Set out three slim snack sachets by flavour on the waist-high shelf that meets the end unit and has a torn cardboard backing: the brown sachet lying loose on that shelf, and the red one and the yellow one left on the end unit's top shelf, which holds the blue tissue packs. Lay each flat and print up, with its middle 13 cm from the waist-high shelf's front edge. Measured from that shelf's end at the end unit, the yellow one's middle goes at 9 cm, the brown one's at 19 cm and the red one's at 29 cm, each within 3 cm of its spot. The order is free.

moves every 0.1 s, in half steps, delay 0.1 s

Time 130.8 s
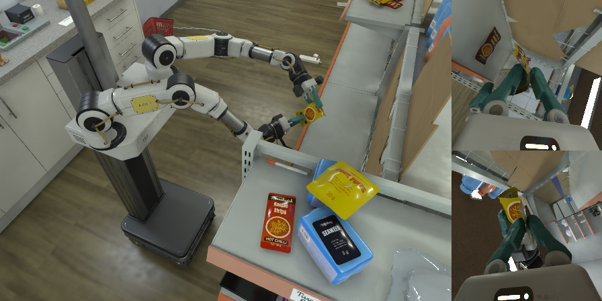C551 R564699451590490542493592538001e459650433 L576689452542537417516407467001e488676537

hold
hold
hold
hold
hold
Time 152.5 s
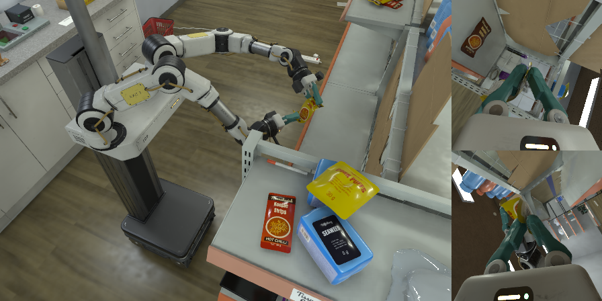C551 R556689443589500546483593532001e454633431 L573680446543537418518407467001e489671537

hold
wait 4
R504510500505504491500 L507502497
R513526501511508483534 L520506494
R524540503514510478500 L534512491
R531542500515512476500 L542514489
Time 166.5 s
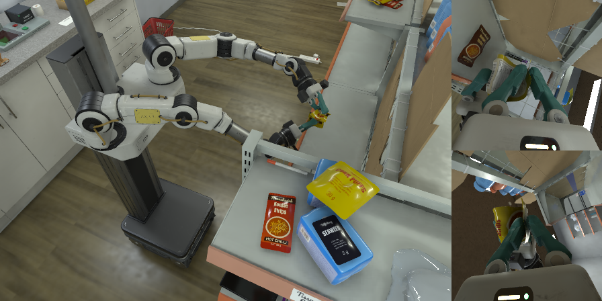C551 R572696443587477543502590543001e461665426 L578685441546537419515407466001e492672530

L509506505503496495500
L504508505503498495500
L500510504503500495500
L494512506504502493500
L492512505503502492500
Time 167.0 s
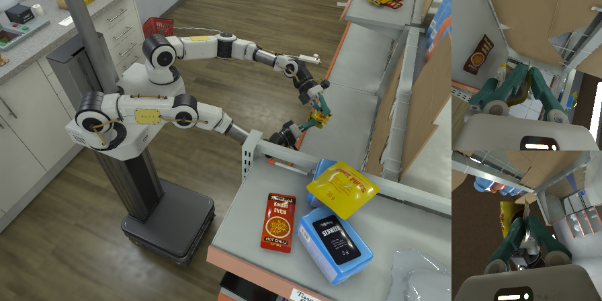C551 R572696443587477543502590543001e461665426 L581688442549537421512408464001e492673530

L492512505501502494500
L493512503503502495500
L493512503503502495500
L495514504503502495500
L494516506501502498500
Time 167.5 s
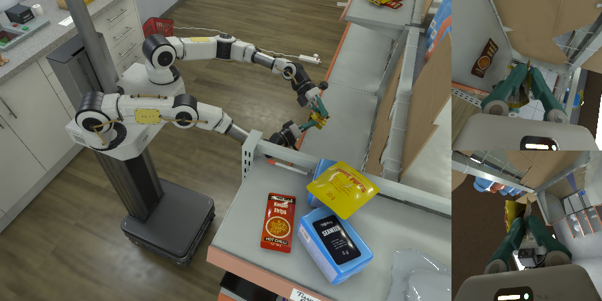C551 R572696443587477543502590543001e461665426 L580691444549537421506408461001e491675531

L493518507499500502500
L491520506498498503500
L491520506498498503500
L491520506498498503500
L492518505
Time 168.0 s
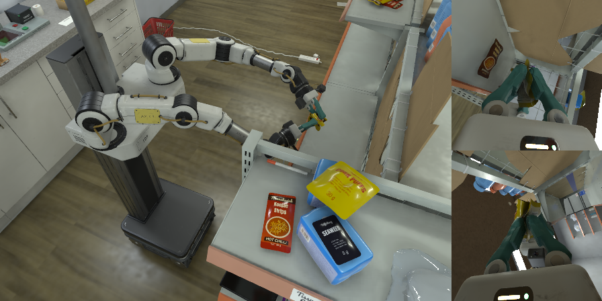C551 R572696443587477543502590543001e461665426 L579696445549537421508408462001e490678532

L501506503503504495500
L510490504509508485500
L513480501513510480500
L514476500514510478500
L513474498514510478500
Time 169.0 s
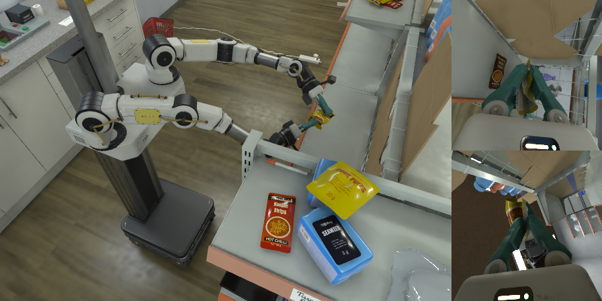C551 R572696443587477543502590543001e461665426 L585690446549537421479417448001e492677528

L511482502502502497500
L516498512493494512500
L519508519485490521500
L521512520484488523500
L519514519485488524500
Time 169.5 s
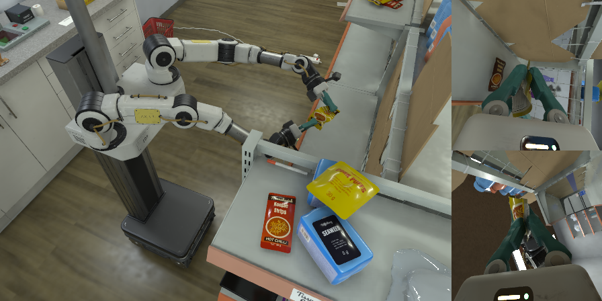C551 R572696443587477543502590543001e461665426 L589689448549537421483415450001e493675525

L516512519486488522500
L506502509491492515500
L498490496
L491482488
L491480488
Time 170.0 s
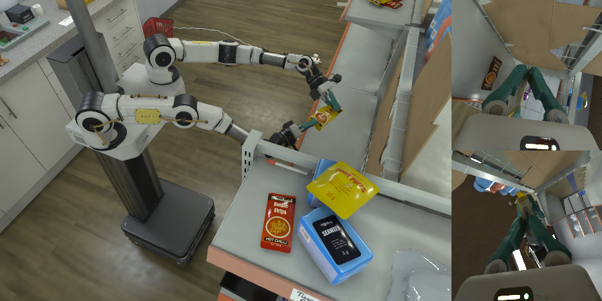C551 R573696443587477543502590543001e461665426 L592690450549537421498410457001e494676523

L493486493
hold
hold
hold
hold
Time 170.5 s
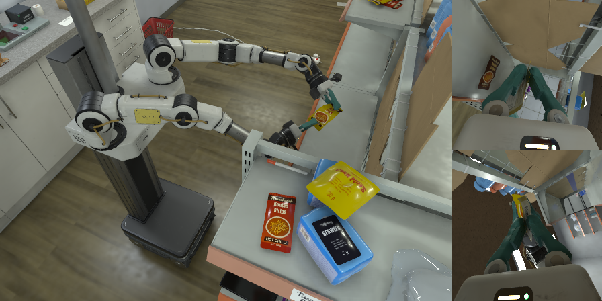C551 R572696443587477543502590543001e461665426 L591688449549537421498410457001e494674523

hold
hold
hold
hold
hold
hold
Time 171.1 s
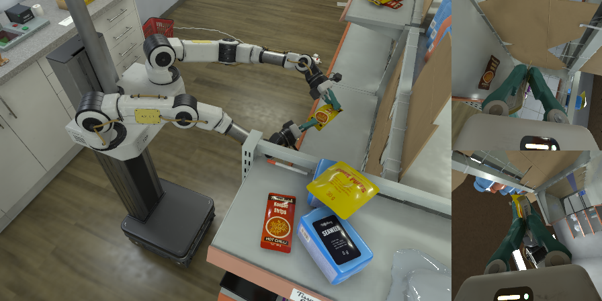C551 R572696443587477543502590543001e461665426 L591688449549537421498410457001e494674523

hold
L492498497504502493500
L490502496508506486500
L488504497512508481500
L489504498512510481500
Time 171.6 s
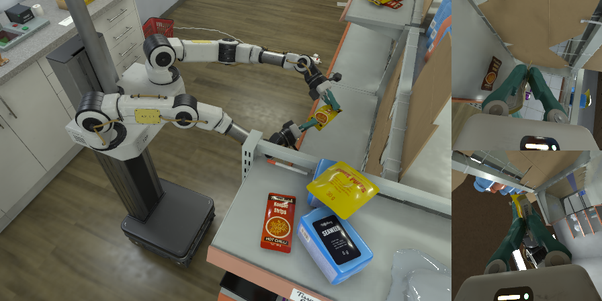C551 R572696443587477543502590543001e461665426 L591688449549537421494411454001e494675523

L491504499512510481500
L493504500511508483500
L493506500511508483500
L493504500512508481500
L493504500512508481500
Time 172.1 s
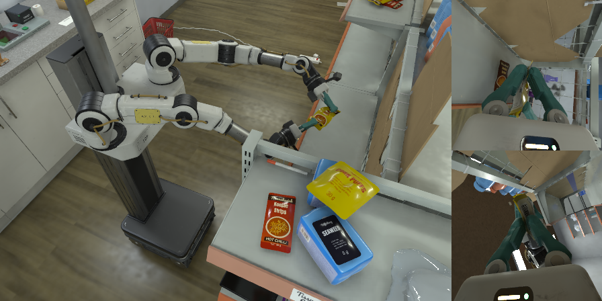C551 R572696443587477543502590543001e461665426 L590690449549537421475419447001e493676524

L493504500511508483500
L489506498508506486500
L486508496504504490500
L482510496501502494500
L479510496502504497500
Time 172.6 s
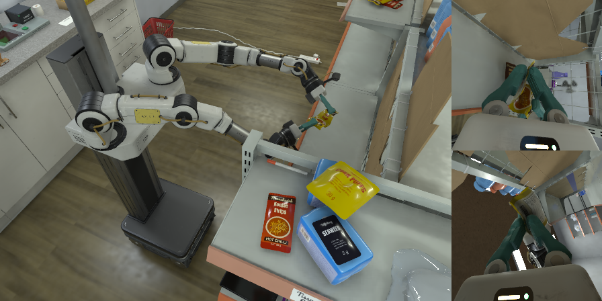C551 R572696443587477543502590543001e461665426 L588692449549537421464426443001e493678526

L480510497502502497500
L482510496503502495500
L482510496503502495500
L482512496
L478514494496498507500
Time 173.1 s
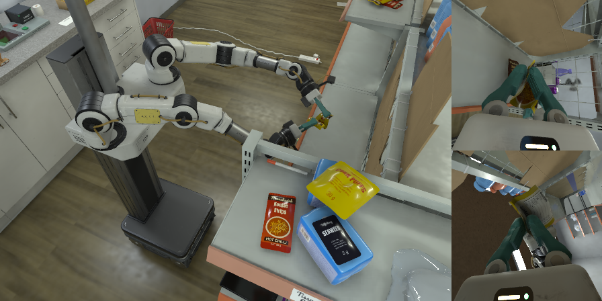C551 R572696443587477543502590543001e461665426 L584696448549537421460429442001e491680529

L477514495491494515500
L489502495
L502484497498500503500
L513474498502502497500
L514472497503502495500
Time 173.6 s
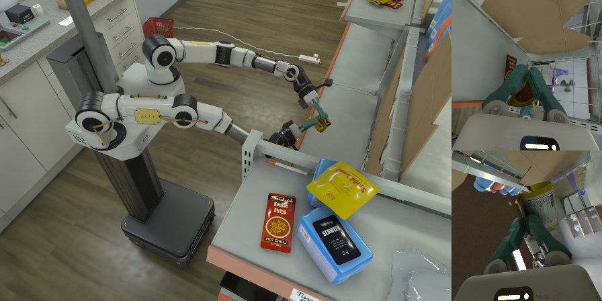C551 R572696443587477543502590543001e461665426 L583696448548537421466424444001e490681530

L513472498504502493500
L511472497
L512480500497496505500
L514488504491492515500
L515490507486490522500
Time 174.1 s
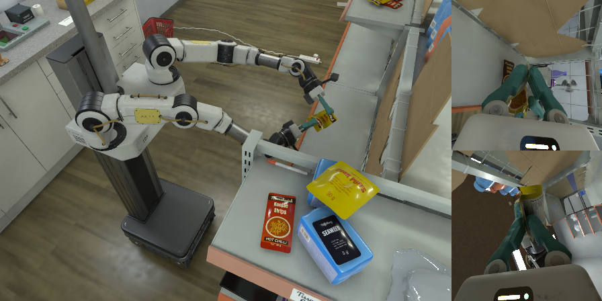C551 R572696443587477543502590543001e461665426 L587691448549537421466425444001e492678527

L515492509485488524500
L516496512485488524500
L516498512485488524500
L518500513485488524500
L514500511486488522500
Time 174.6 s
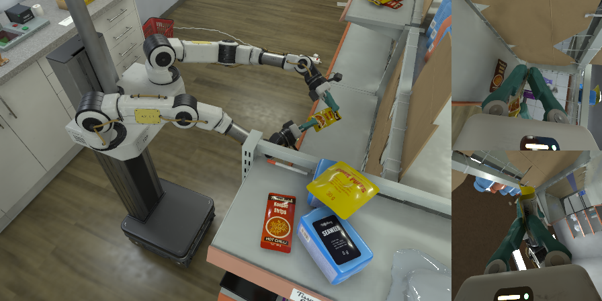C551 R572696443587477543502590543001e461665426 L592691450548537421488413452001e494676523

L506496506491492515500
L497490498
L491488492
L491488492
L493490493
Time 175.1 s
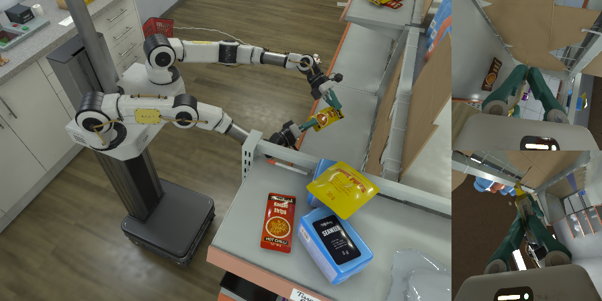C551 R572696443587477543502590543001e461665426 L593690451549537421498410456001e495675522

hold
hold
hold
hold
hold
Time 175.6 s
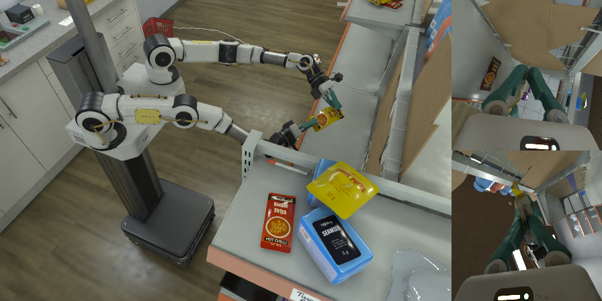C551 R572696443587477543502590543001e461665426 L593689450549537421498410456001e495674522

hold
hold
hold
hold
hold
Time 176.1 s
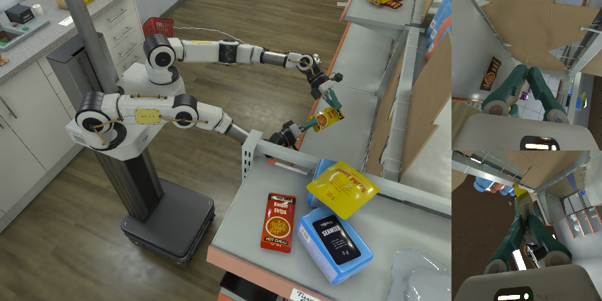C551 R572696443587477543502590543001e461665426 L593689450549537421498410456001e495674522

hold
hold
hold
hold
hold
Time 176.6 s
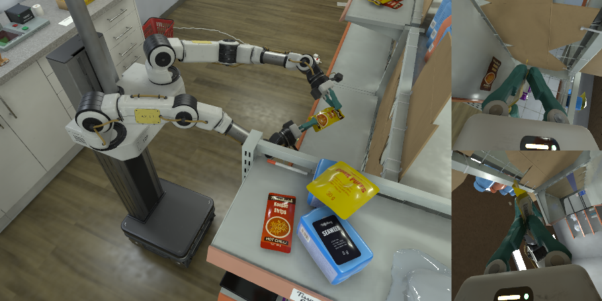C551 R572696443587477543502590543001e461665426 L593689450549537421498410456001e495674522

hold
hold
hold
hold
hold
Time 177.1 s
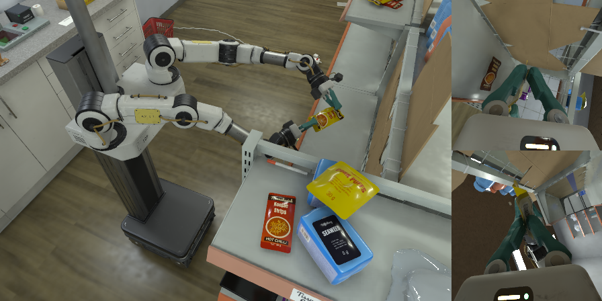C551 R572696443587477543502590543001e461665426 L593689450549537421498410456001e495674522

hold
hold
hold
hold
hold
hold
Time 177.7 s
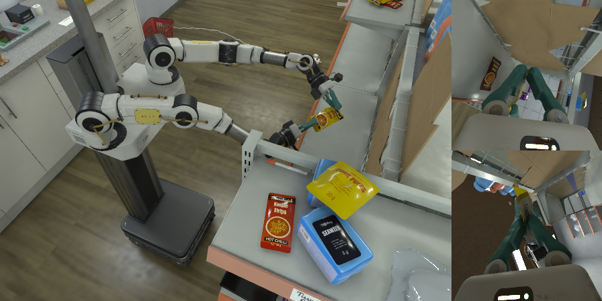C551 R572696443587477543502590543001e461665426 L593689450549537421498410456001e495674522

hold
hold
hold
hold
hold
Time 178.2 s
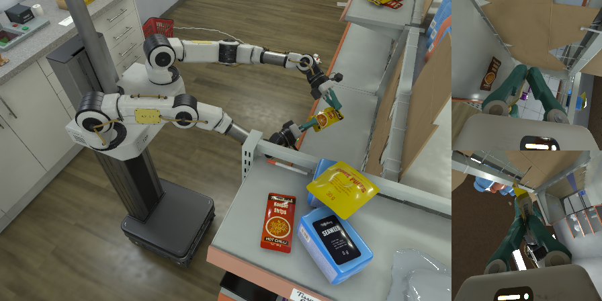C551 R572696443587477543502590543001e461665426 L593689450549537421498410456001e495674522

L496498500500500500540
L496498500500500500540
L496498500500500500540
L494496499501500498540
L494496499501500498540
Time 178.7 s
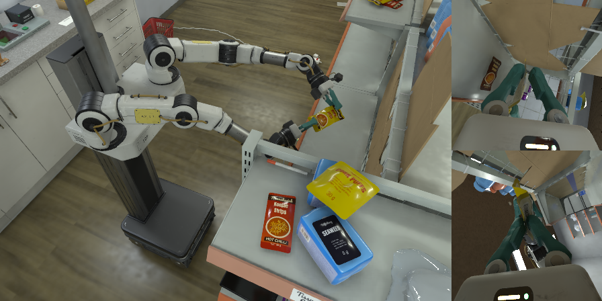C551 R572696443587477543502590543001e461665426 L593689450549537421498410456017e495675522

L496496500500500500521
L497498501500500500525
L490492508
L480486525
R496498491499506502500 L474482534
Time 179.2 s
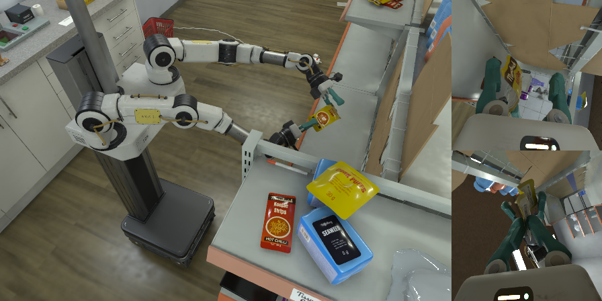C551 R573696443587477543502590543001e461665426 L592689451549537421498410456072e494675523

R495500478495514504500 L477484530
R495504462491524506500 L481488523
R497506448489530510500 L479492522
R497508444488532512500 L478498517499500502500
R496506446488534512500 L476504509495498504500
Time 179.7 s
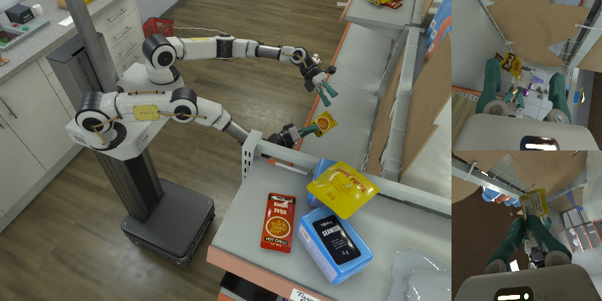C551 R572697435594484530504593538001e461659427 L587686458549537421498410456072e491675532

R494508445488534512500 L480512497494496506500
R494508445488534512500 L482518487494496506500
R495510443488534512500 L485522479496498507500
R495510443487534513500 L486524477495498509500
R494510437489534514500 L486524477493496507500e498520492
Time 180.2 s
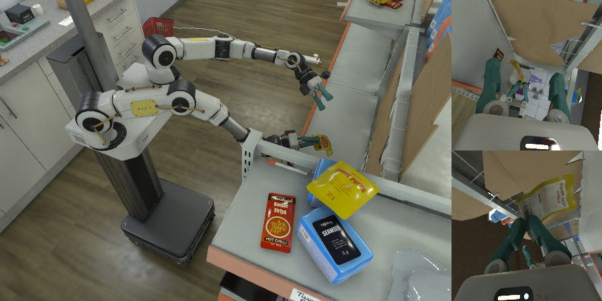C551 R572700422600495504504596527001e460652428 L584690457549536421503408460072e489677535

R493512435492534514500 L485522479493496507500e498520492
R491514431493536515500 L483522478494496506500
R491516431495536516500 L484522476494496506500
R491516431494534517500 L486522477496496507500
R489516430494534517500 L486524477495496509500
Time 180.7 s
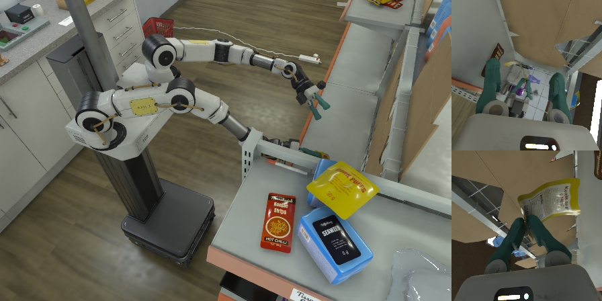C551 R571703406597506476499598520001e460650428 L581697451550535421510407466072e488681534

R489516430492534516500 L486522477493496507500
R487516433493534515500 L485522479494496506500
R489514442494532513500 L486520482494498506500
R490510451495526511500 L488514485497498505500
R493506470497516508500 L492508490498498503500
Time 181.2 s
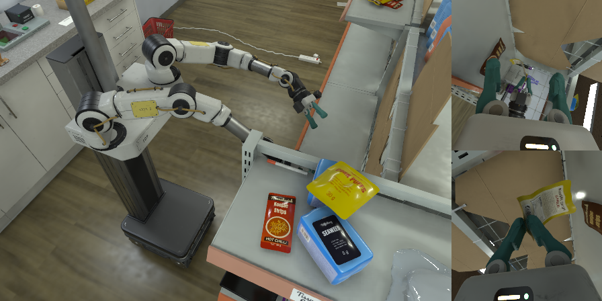C551 R570708391586516451491598516000e461654427 L578703447550534420517406471072e488684533

hold
R495498497
L496498500
hold
L497498498
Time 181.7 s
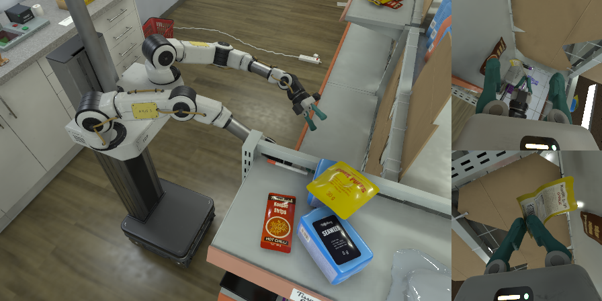C551 R569708388583517447489598515000e461656426 L578704446550534420518406471072e488684532

hold
hold
hold
hold
hold
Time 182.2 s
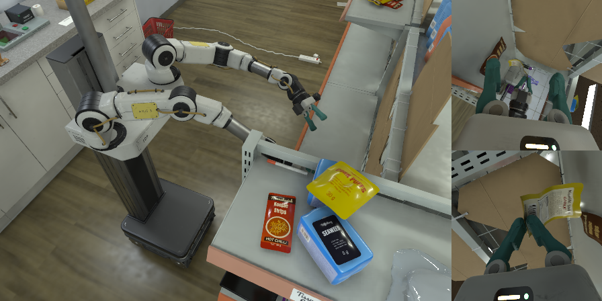C551 R569708388583517447489598515000e461656426 L578704446550534420518406471072e488684532

hold
hold
hold
hold
hold
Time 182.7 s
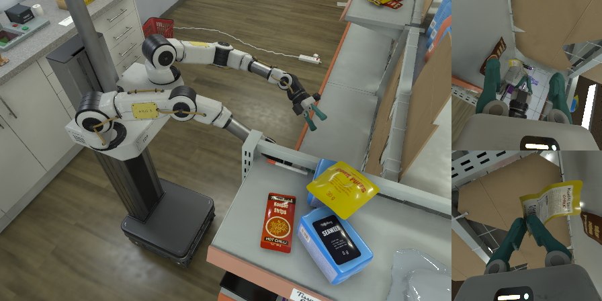C551 R569708388583517447489598515000e461656426 L578704446550534420518406471072e488684532

hold
hold
hold
hold
hold
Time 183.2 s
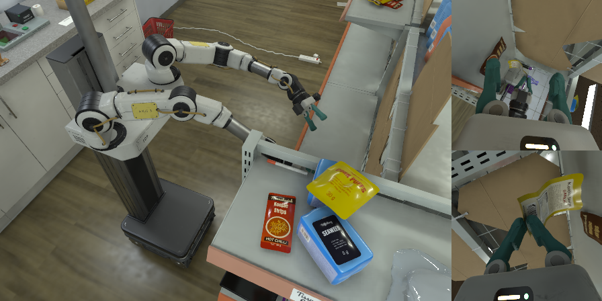C551 R569708388583517447489598515001e461656426 L578704446550534420518406471072e488684532

hold
hold
hold
hold
hold
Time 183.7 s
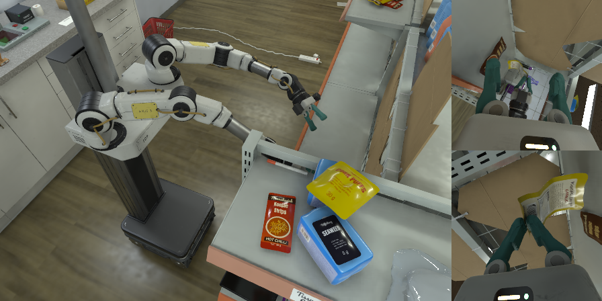C551 R569708388583517447489598515001e461656426 L578704446550534420518406471072e488684532

hold
hold
hold
hold
hold
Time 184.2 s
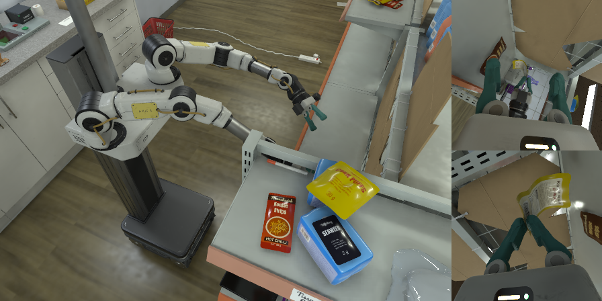C551 R569708388583517447489598515001e461656426 L578704446550534420518406471072e488684532

hold
hold
hold
hold
hold
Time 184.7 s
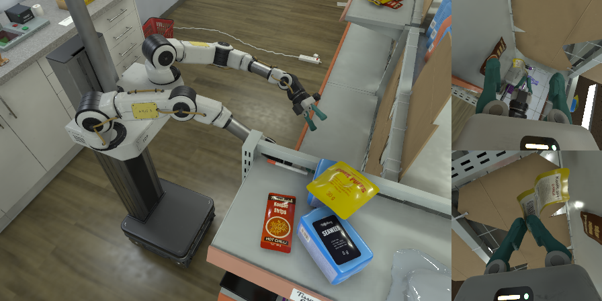C551 R569708388583517447489598515001e461656426 L578704446550534420518406471072e488684532

hold
hold
hold
hold
hold
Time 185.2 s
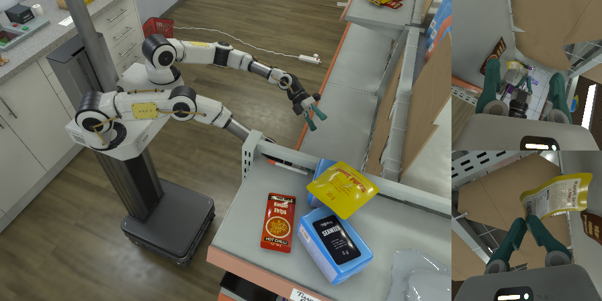C551 R569708388583518447489598515001e461656426 L578704446550534420518406471072e488684532

hold
hold
hold
hold
hold
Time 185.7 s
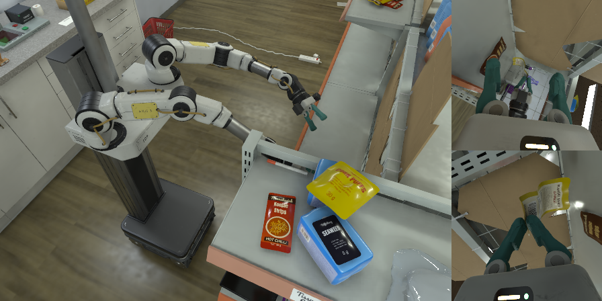C551 R569708388583517447489598515001e461656426 L578704446550534420518406471072e488684532

hold
hold
hold
hold
hold
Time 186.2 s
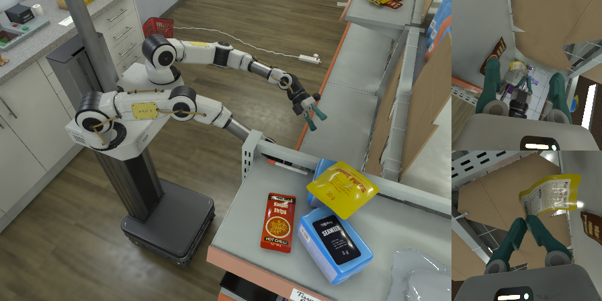C551 R569708388583517447489598515001e461656426 L578704446550534420518406471072e488684532

hold
hold
hold
hold
hold
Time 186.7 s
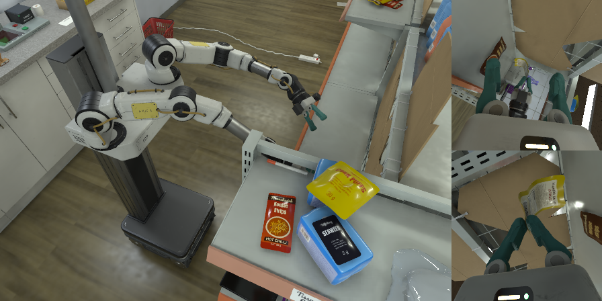C551 R569708388583518447489598516001e461656426 L578704446550534420518406471072e488684532

hold
hold
hold
hold
hold
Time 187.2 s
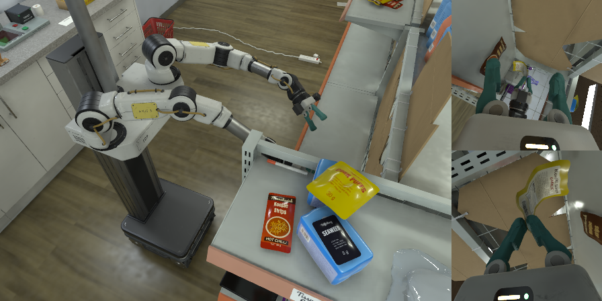C551 R569708388583517447489598515001e461656426 L578704446550534420518406471072e488684532

R497510498
R497522498
R499534497
R498538499
R488536504501500503500
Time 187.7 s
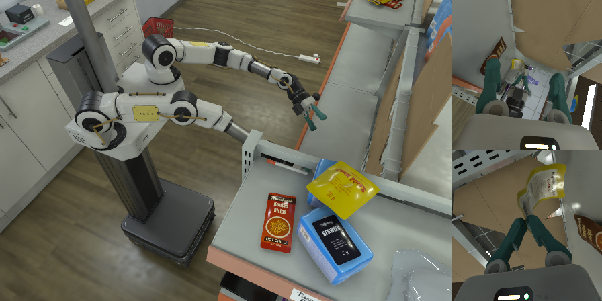C551 R570713388583518446489598515001e461660425 L578704446550534420518406471072e488684532

R475530510504500505500
R466526517506500509500
R462524516507500511500
R462526516511500516500
R466528514513500520500
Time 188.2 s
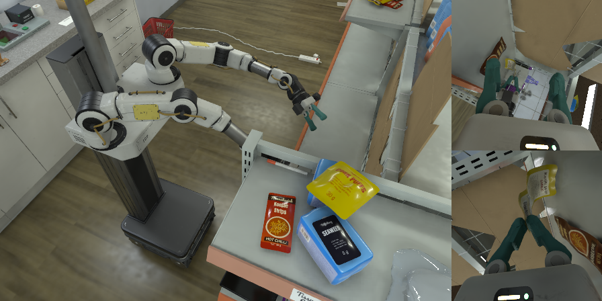C551 R564721391582525448483597519001e461659427 L578704446550534420518406471072e488684532

R467532512514500523500
R467534512514500523500
R467536512516500524500
R471532513515500521500
R475528510512500519500
